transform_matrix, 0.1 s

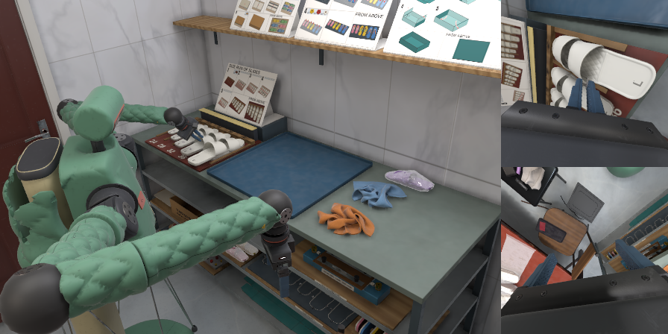R 491 -553 275, 0 0 -100, 0 100 0, 110. L 428 651 139, 55 31 -78, -68 -38 -63, 10. Base. Camera 296 -1325 1043, 17 86 -49, 97 -23 -8
right matrix: -1.000 0.001 -0.002 0.491 0.001 1.000 0.001 -0.553 0.002 0.001 -1.000 0.275; gripper: 0.110
left matrix: 0.490 -0.677 0.549 0.428 -0.872 -0.378 0.311 0.651 -0.003 -0.631 -0.775 0.139; gripper: 0.010
base: 0.000 0.000 0.000

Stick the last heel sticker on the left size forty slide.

right matrix: -1.000 0.001 -0.002 0.491 0.001 1.000 0.002 -0.554 0.002 0.002 -1.000 0.275
left matrix: 0.488 -0.686 0.539 0.424 -0.873 -0.385 0.300 0.634 0.002 -0.617 -0.787 0.101
